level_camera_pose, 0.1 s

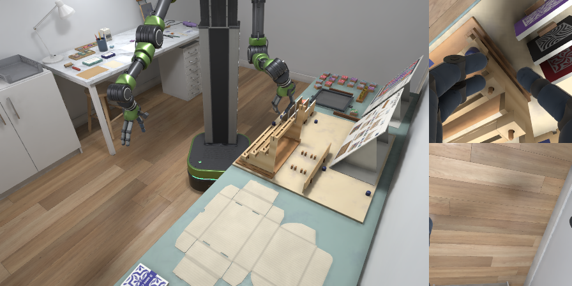R -387 777 1064, -5 98 -18, -32 -19 -93, 126, tips 0 -75 146, 12 74 147, -12 74 147. L 321 767 1241, -5 100 -2, 98 5 21, 28, tips 0 24 147, 12 -21 147, -12 -21 147. Base. Camera 914, -2 61 79, 100 3 0
R403694516495598482468481407126t500500500i500500500m500500500 L580692560495600498598505521028t500500500i500500500m500500500 B500500500

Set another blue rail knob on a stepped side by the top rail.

L598692567497600499596503528026t500498499m500499500
